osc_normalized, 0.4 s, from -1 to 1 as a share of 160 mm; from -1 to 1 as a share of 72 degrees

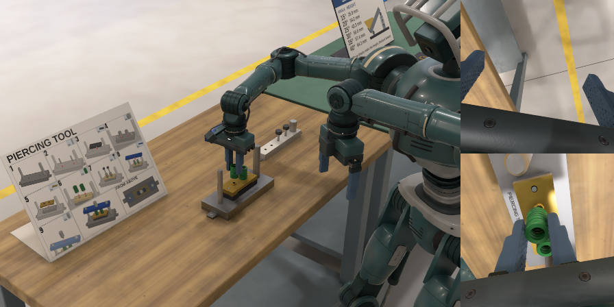R 485 -291 116, 0 0 -100, 50 -86 0, 23. L 401 117 299, 0 0 -100, 0 100 0, 110. Base. Camera 1055 1103 1052, -32 -80 -51, -93 37 0

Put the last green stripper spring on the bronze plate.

[0.001, 0.003, -0.046, -0.001, 0.003, -0.001, 1.00, 0.000, 0.000, 0.000, 0.000, 0.000, 0.000, -1.00, 0.000, 0.000, 0.000]
